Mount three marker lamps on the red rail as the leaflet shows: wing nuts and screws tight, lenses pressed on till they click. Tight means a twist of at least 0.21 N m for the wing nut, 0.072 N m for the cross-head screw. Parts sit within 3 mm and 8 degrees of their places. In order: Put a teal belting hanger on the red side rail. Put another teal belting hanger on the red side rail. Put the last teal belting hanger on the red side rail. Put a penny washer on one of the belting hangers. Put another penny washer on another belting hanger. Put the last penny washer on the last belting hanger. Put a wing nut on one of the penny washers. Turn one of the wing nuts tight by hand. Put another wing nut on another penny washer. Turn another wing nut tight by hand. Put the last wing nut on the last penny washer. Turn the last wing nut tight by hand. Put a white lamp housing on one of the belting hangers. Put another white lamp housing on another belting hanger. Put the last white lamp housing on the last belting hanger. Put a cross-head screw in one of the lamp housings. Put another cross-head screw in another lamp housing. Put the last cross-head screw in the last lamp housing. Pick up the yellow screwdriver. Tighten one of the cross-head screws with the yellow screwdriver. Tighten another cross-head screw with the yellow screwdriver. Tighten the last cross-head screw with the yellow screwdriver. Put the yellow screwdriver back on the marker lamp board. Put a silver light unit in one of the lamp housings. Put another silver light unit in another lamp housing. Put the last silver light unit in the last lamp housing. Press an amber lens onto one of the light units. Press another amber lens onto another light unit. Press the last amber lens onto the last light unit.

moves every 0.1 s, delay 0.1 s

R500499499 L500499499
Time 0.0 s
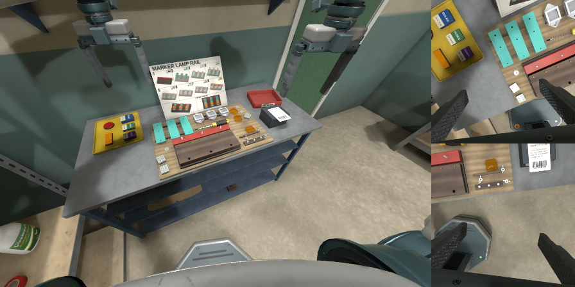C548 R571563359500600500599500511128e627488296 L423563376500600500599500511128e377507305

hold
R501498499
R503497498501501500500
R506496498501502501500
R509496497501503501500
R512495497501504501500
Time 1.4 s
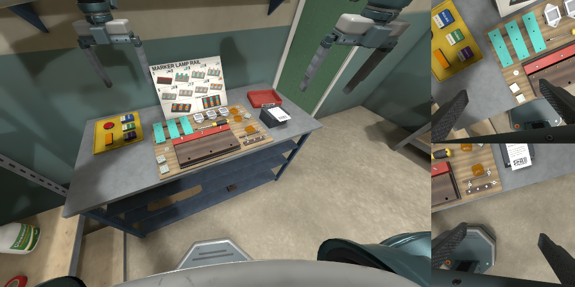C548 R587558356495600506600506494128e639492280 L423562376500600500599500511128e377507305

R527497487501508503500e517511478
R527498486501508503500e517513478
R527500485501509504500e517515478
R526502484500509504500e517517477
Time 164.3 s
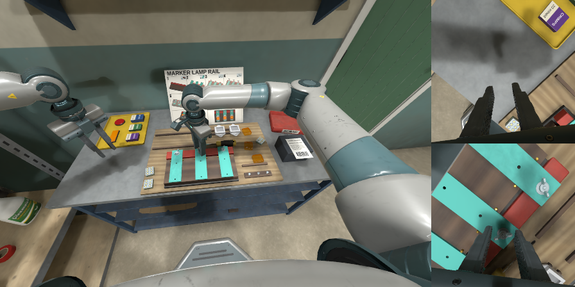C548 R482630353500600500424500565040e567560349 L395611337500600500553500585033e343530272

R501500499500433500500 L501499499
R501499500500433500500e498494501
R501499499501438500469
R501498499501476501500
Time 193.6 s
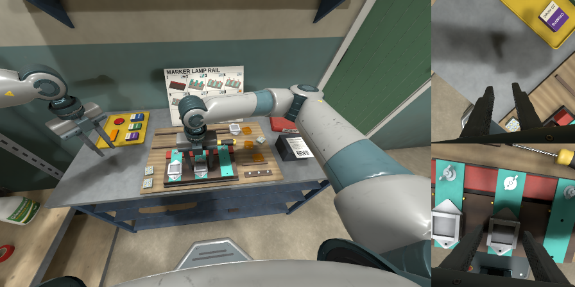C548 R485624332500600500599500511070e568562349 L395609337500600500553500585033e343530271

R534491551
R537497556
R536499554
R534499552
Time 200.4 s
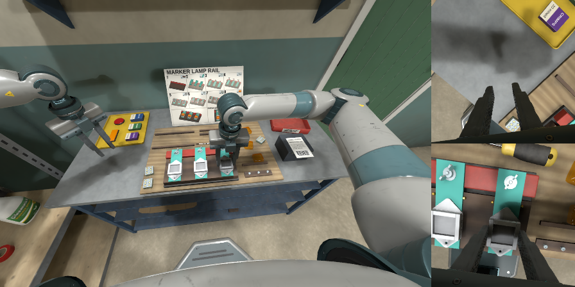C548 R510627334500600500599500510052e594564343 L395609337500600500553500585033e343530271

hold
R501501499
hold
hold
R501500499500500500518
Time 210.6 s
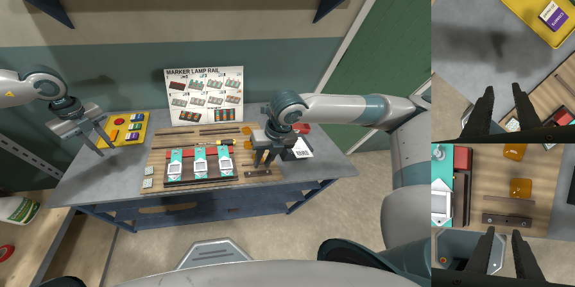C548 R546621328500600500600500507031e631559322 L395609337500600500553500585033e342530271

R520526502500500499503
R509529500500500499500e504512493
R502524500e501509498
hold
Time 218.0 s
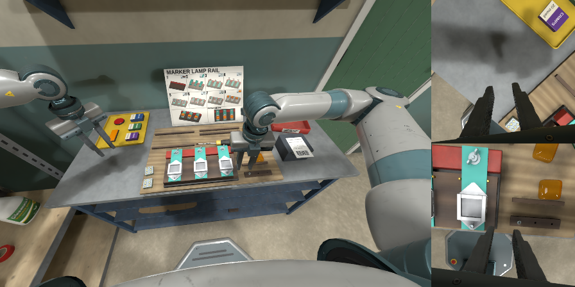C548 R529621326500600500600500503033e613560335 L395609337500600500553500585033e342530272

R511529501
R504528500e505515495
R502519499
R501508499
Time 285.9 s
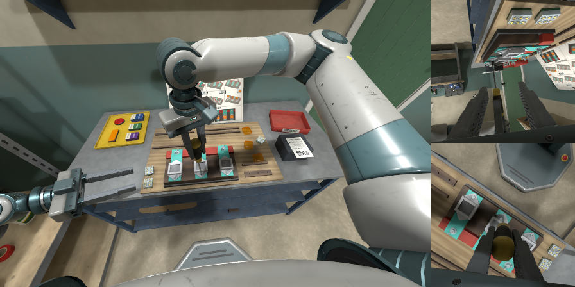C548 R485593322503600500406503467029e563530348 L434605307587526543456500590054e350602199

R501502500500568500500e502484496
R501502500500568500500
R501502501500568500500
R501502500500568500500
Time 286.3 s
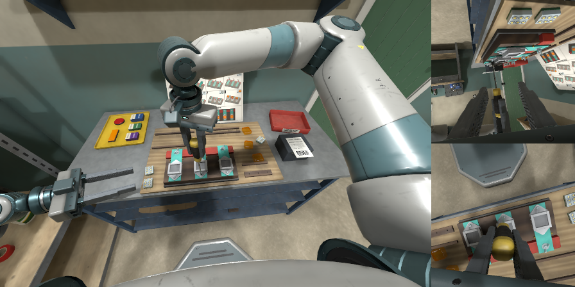C548 R484593322502600498413503549029e565524347 L434605307587526543456500590054e350602199

R502502500500568501500e506484495
R502502500500568501500
R502502500500568501500
R502502500500569500500e504480493
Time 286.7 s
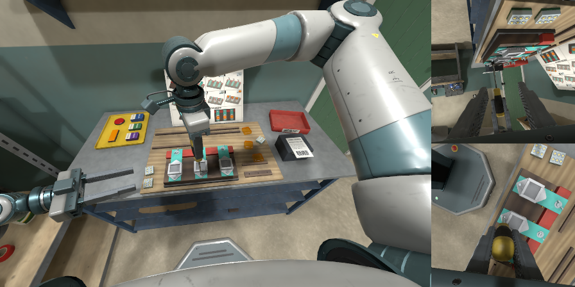C548 R485593323500600497480503598029e567518345 L434605307587526543456500590054e350603199

R502502500500569500500
R502502499500568500500
R502502499500568501500e500478490
R502502499500568501500
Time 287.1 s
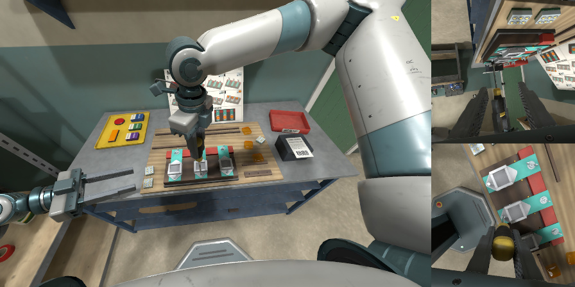C548 R485593323498600498561502579029e568510342 L434605307587526543456500590054e350603199

R502502498500568501500
R502502498500568501500
R501502498500568501500e493474487
R501502498500564501500
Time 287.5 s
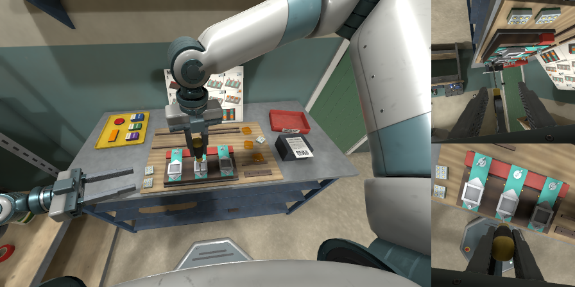C548 R485593323498600500599502516029e568503339 L434605307587526543456500590054e350602199

R501499498500541500500
R501497499500511500500
R501496500500477501500
R501497500500452501500e507519510
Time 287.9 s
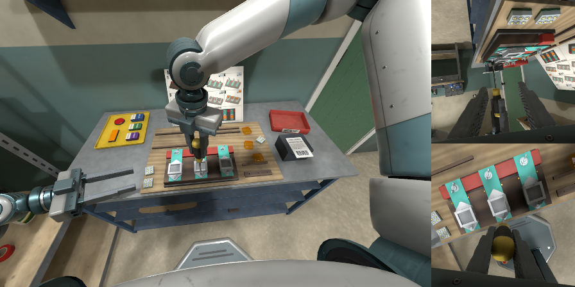C548 R486593322498600501593502463029e566496335 L434605307587526543456500590054e351602199

R501498500500437500500
R500499500501433500500
R500499500501432500500
R500499500500432500500e500525511
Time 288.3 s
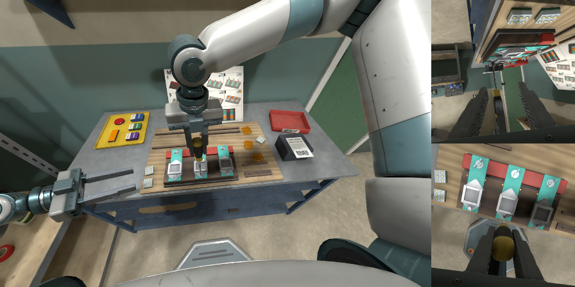C548 R485592322497600500595503531029e568504339 L434605307587526543456500590054e350602198

R500499500500432500500
R500499499500432500500
R500500499501432500500e494521508
R499500499501432500500
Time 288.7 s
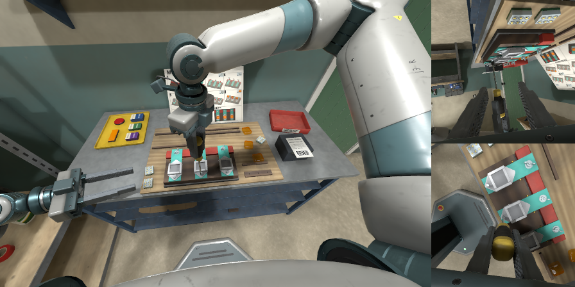C548 R485592323498600497527503596029e568516344 L434605307587526543456500590054e350602198

R499499498501432500500
R500499498501432500500
R501499498500432500500e493519506
R501500498500431500500
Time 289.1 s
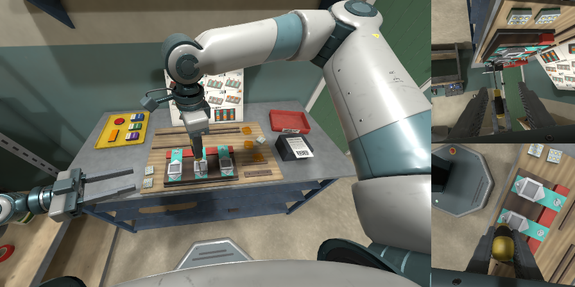C548 R485592323501600498454502589029e566521346 L434605307587526543456500590054e351602198

R501500498501431500500
R501500497501432500500e493516504
R501499497501432500500
R502499498500432500500
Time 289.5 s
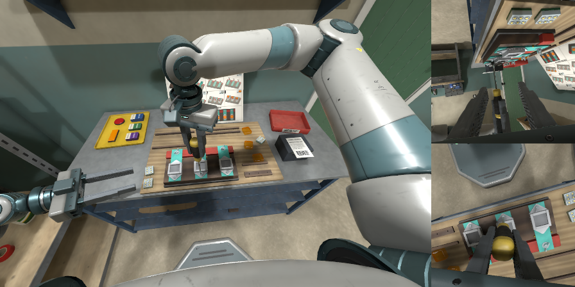C548 R485592322502600500401502511029e564529348 L434605307587526543456500590054e351602198

R502499498500432500500e497515503
R502499498500432500500
R502499499501432500500
R502500498500437500500
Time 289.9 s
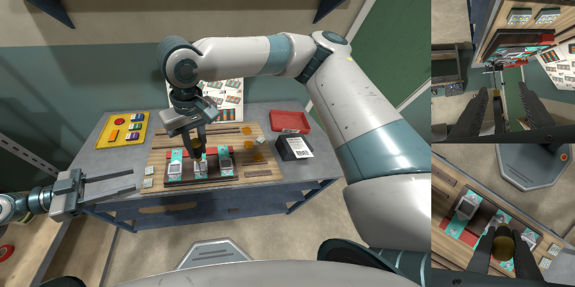C548 R485592322502600502428502431029e563535349 L434605307587526543456500590054e351602198

R502502499500464500500
R501505499500496500500
R500504500500530500500
R500502499500552500500e500487498
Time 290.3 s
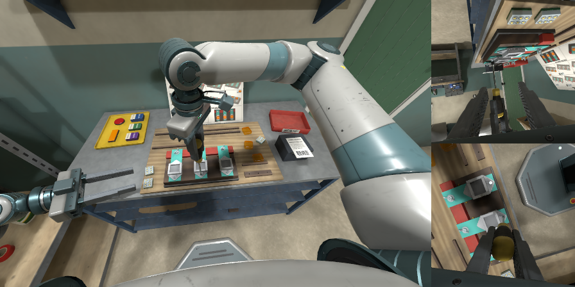C548 R485593322501600502456502410029e562537350 L434605307587526543456500590054e350602198

R500502500500564500500
R500502500500567500500
R500502500500568500500
R501502500500568500500
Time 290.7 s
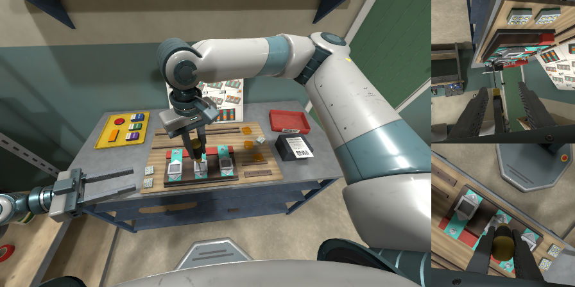C548 R485593322503600500410503457029e563533349 L434605307587526543456500590054e351602199

R501502500500568500500e504486497
R501502500500568500500
R501502500500569500500
R502502500500569500500
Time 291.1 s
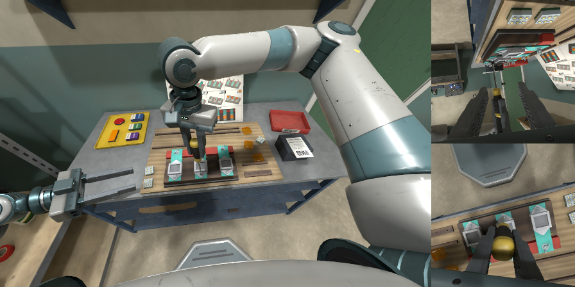C548 R484593322502600498413503549029e564526348 L434605307587526543456500590054e350602199

R502502500500568501500e507484495
R502502500500568501500
R502502500500568500500
R502502500500569500500e504482494
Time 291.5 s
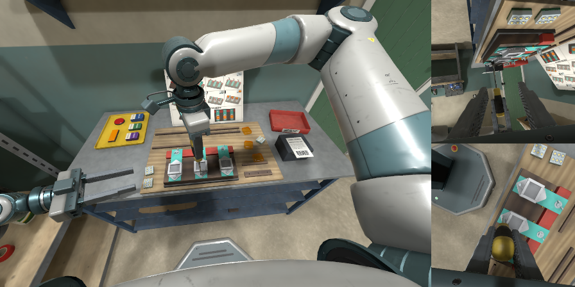C548 R485593323500600498470502595029e567521346 L434605307587526543456500590054e350602199

R502502500500569500500
R503502499500568501500
R503502499500568501500e502478491
R502502499500568501500
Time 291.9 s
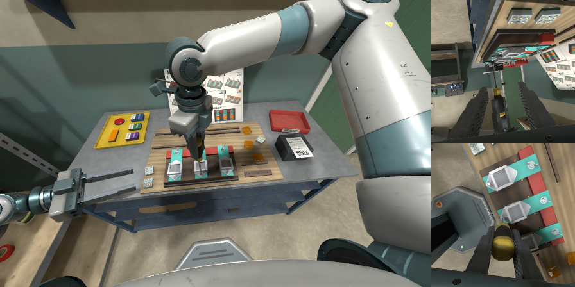C548 R485593323498600498561502579029e568512343 L434605307587526543456500590054e350602199

R502502498500569500500
R501502498500569500500
R501502498500568501500e495475488
R502502498500564501500
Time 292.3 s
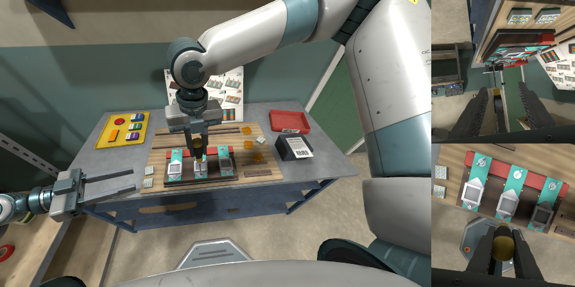C548 R485593323498600500599502516029e568506340 L434605307587526543456500590054e350602199

R501502498500545501500
R501502499
hold
hold
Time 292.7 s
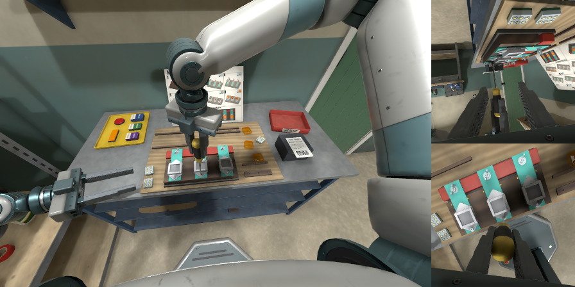C548 R486593322498600502591502458029e566499337 L434605307587526543456500590054e350602199

hold
R501499499500497501500
R501497499500490501500
R501496500500470500500
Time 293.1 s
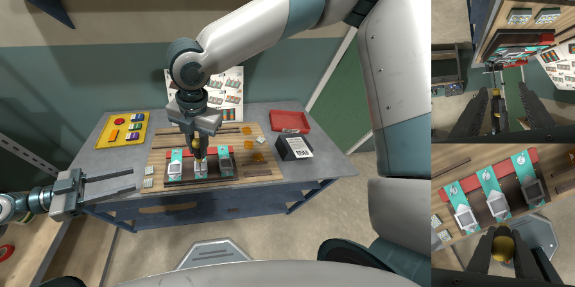C548 R486593322498600501592502460029e567499337 L434605307587526543456500590054e350602199

R501497500500450500500e505518509
R501498500500437500500
R501499500500433500500
R500499501501433500500e502526512
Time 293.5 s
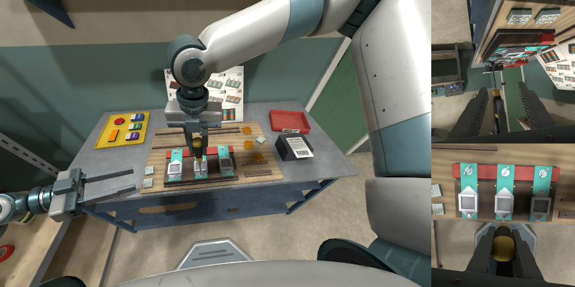C548 R486592322498600500599502511029e568504339 L434605307587526543456500590054e350602199

R500500501501432500500
R500500500501432500500e498522509
R500500499500432500500
R499499499500432500500
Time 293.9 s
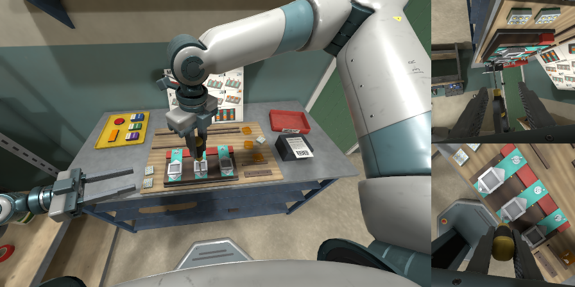C548 R485592323498600498547502588029e568516344 L434605307587526543456500590054e350602198

R499499498500432500500e493520507
R500499498501432500500
R500499498501432500500
R500499498501432500500
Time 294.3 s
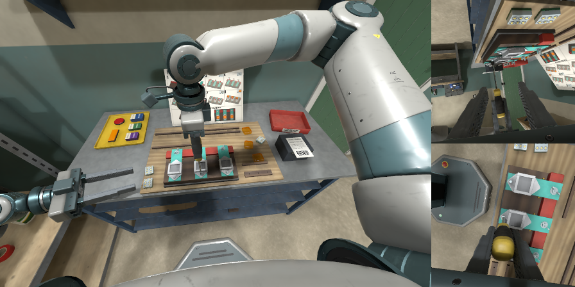C548 R485592323500600497474503596029e567521346 L434605307587526543456500590054e350602198

R500500498500432500500e493517505
R501500498500431500500
R501499497500431500500
R502499497501432500500
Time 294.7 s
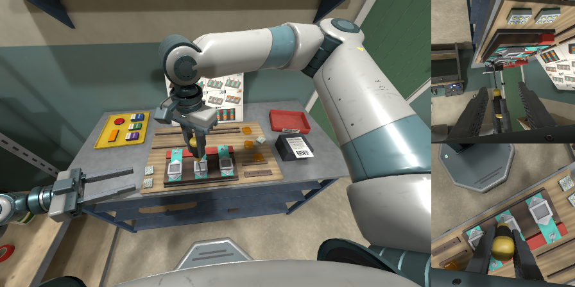C548 R484592322502600498409502542029e564528348 L434605307587526543456500590054e350602198

R502499498501432500500e496514503
R502499498500432500500
R502499498500432500500
R502500498500432500500
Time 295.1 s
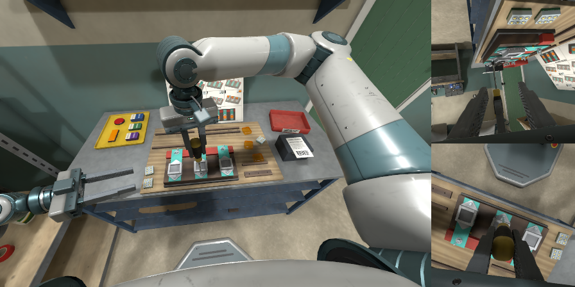C548 R485592322502600501415502448029e563535349 L434605307587526543456500590054e351602198

R502500498501437500500
R502502499500464500500
R501504499500496500500e500501500
R500504500500530500500
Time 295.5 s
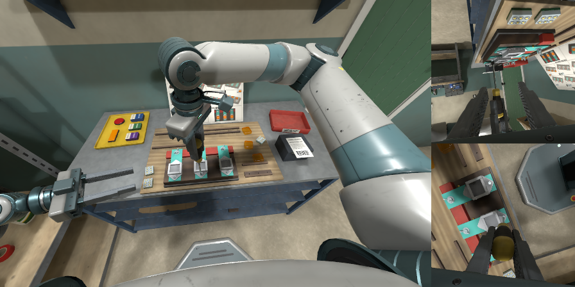C548 R485593321501600502462503408029e562539350 L434605307587526543456500590054e350602198

R500502500500552500500
R500502500500564500500
R500502500500567500500
R500502500501568500500
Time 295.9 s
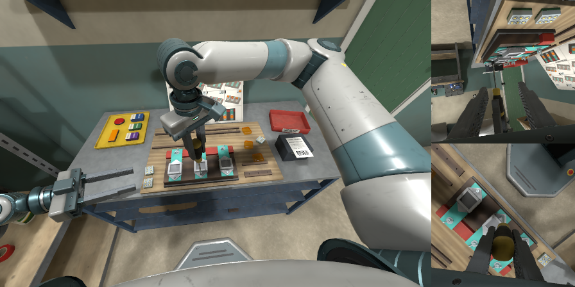C548 R485593322503600500415502447029e563535349 L434605307587526543456500590054e350602199

R501502501501568500500e503484497
R501502501500568500500
R501502501500568500500
R502502501501569500500
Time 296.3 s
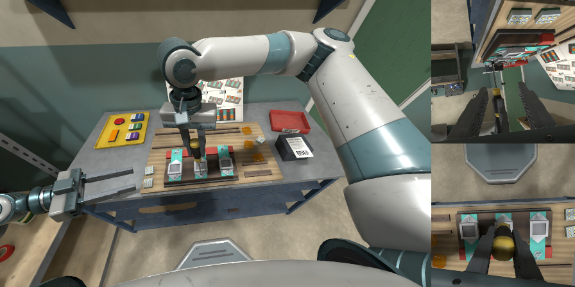C548 R484593322502600498404503529029e564529348 L434605307587526543456500590054e350602199

R502502501501569500500
R502502501500569500500e507484496
R503502500500568500500
R503502500500568500500
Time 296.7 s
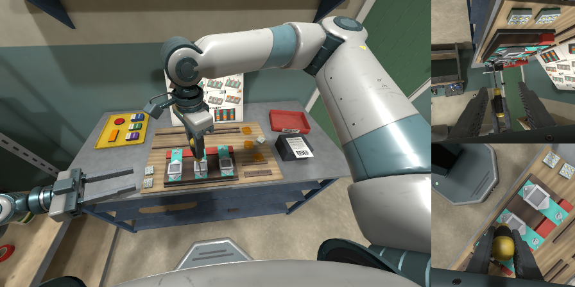C548 R485593323501600497450503587029e566525347 L434605307587526543456500590054e350602199

R503502499500568500500
R503502499500568500500e504480493
R503502499500569500500
R502502499500569500500
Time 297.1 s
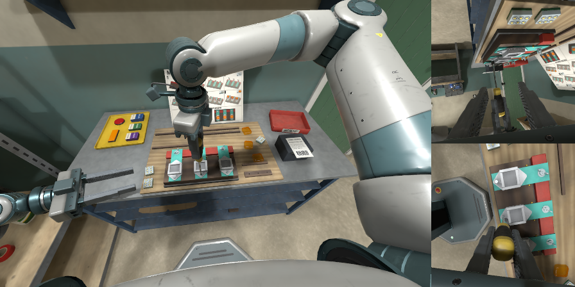C548 R485593323498600498543503590029e568516344 L434605307587526543456500590054e350602199

R502502499500568500500
R502502498500568500500e498477491
R502502498500568501500
R502502498500569501500
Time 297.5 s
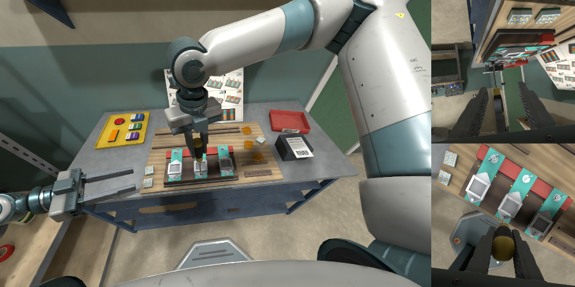C548 R485593323498600500596502527029e568508341 L434605307587526543456500590054e350602199

R501502498500564501500
R501499498500541500500e496484493
R501497499500511500500
R501496500500477500500
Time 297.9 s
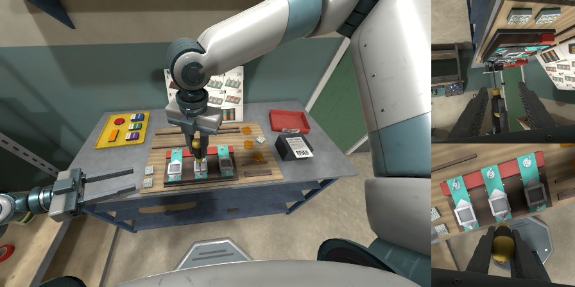C548 R486593322498600502593502462029e567502338 L434605307587526543456500590054e350602199

R501497500500452500500e505517508
R501498500500438500500
R501499500500433500500
R500499501500432500500e502525511
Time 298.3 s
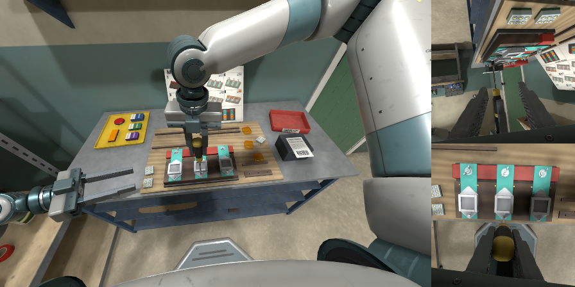C548 R486592322498600500598502521029e569509342 L434605307587526543456500590054e350602199

R500500501500432500500
R500500500501432500500
R500500499501432500500e496522508
R499499499500432500500
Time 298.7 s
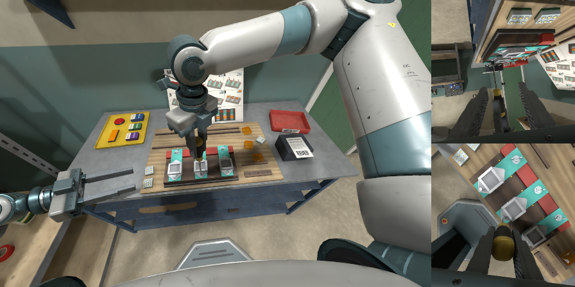C548 R485593323498600498547503588029e568518345 L434605307587526543456500590054e350602198

R499499499500432500500e493518506
R500499498500431500500
R500499498501431500500
R500499498501432500500
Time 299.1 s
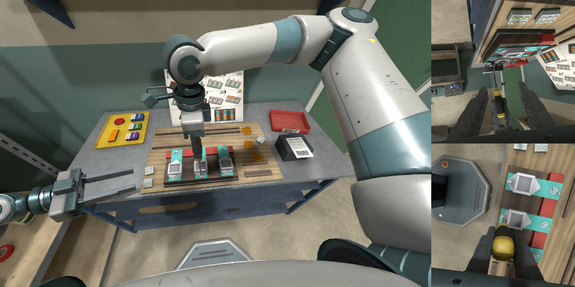C548 R485592323500600497474503596029e567523347 L434605307587526543456500590054e351602198

R500500498501432500500e492516504
R500499497500432500500
R501499497500432500500
R502499498500432500500
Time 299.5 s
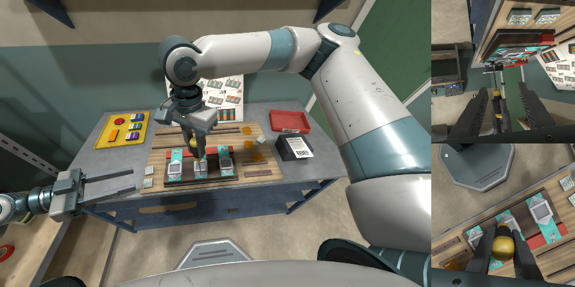C548 R484592322502600499405503532029e563531348 L434605307587526543456500590054e350602198

R502500498500432500500e497514503
R502499498500432500500
R502499498501432500500
R502499498501432500500
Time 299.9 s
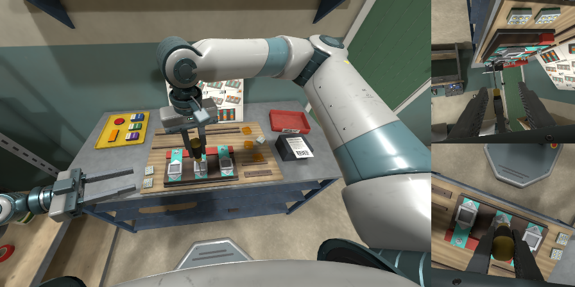C548 R485592322502600501414503448029e562536349 L434605307587526543456500590054e351602198

R502500498500435500500
R502499499500456500500
R502499499500479500500
R501499499500494500500
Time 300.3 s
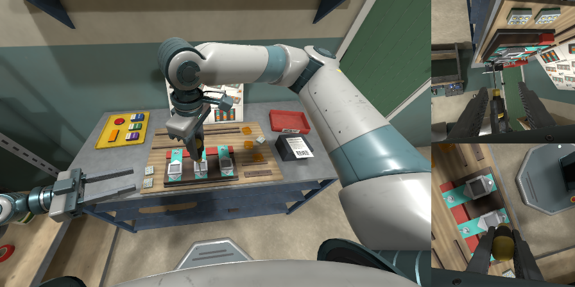C548 R485593322501600502465503406029e562541350 L434605307587526543456500590054e351602198

hold
R501499499
R501499499500502500500e502496500
R501502499500508500500e504488499
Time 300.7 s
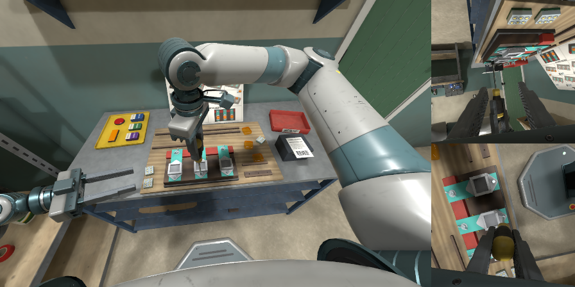C548 R485593322501600502470503405029e562541350 L434605307587526543456500590054e351602198

R501504499500518500500e503480497
R500504499500536500500e502480497
R500502500500553501500
R500502500500563501500
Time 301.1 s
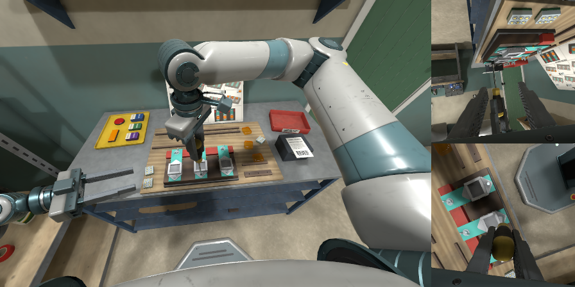C548 R485593322502600502443503418029e563533349 L434605307587526543456500590054e350602199

R500502501500566501500
R500502501501567500500e501488498
R500502501501568500500
R501502501501566500500e502484496
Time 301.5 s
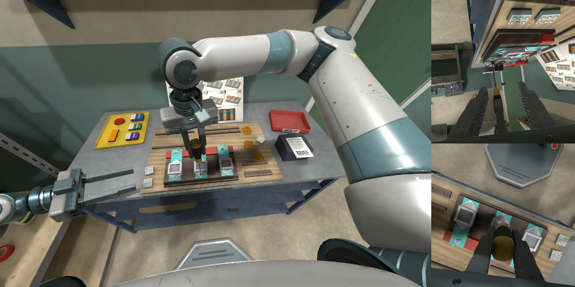C548 R484593322502600500403502477029e563530348 L434605307587526543456500590054e350602199

R501502501501564500500e504492498
R502502501500564500500
R502502501500565500500
R503502501500567500500
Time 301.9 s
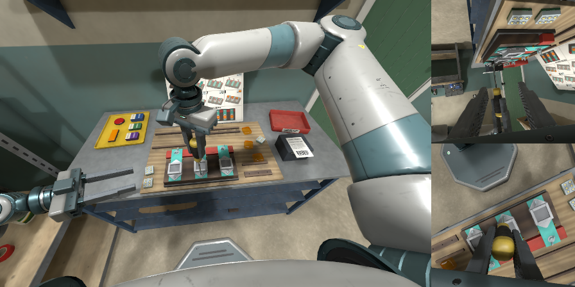C548 R484593323502600498417503556029e565525347 L434605307587526543456500590054e350602199

R503502500501567500500
R503502499501568500500e505483495
R502502499500568500500
R502502500500568500500e503479493
